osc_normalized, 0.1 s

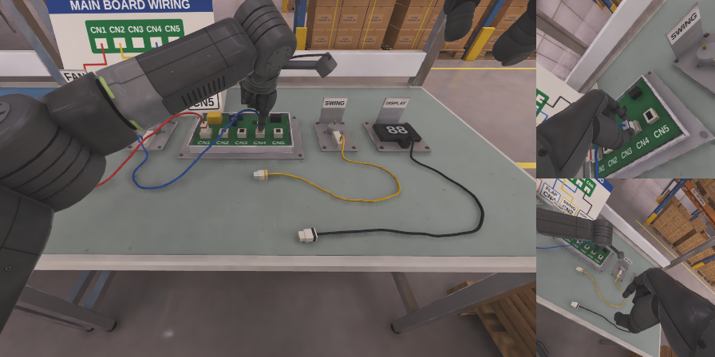R 416 -129 301, 0 0 -100, 100 0 0, 17, tips 15 24 125, 15 69 126, 6 44 75, -10 40 66, -21 39 60. L 711 15 59, 1 14 -99, -100 1 -1, 3, tips 15 -35 124, 16 -60 125, 7 -45 63, -10 -43 56, -22 -42 51. Base. Head 0 25. Camera 267 -1 326, 70 0 -72, 0 -100 0

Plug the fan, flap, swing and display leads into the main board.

[0.000, 0.000, 0.000, 0.000, 0.000, 0.000, 0.65, 0.000, 0.000, 0.000, 0.000, 0.000, 0.000, 0.000, 0.000, 0.000, 0.000, 0.000, 0.000, 0.000, 0.000, 0.000, 0.001, 0.001, -0.008, 0.000, 0.000, 0.000, 1.00, 0.000, 0.000, 0.000, 0.000, 0.000, 0.000, 0.000, 0.000, 0.000, 0.000, 0.000, 0.000, 0.000, 0.000, 0.000, 0.000, 0.000, 0.000, 0.000, 0.000]
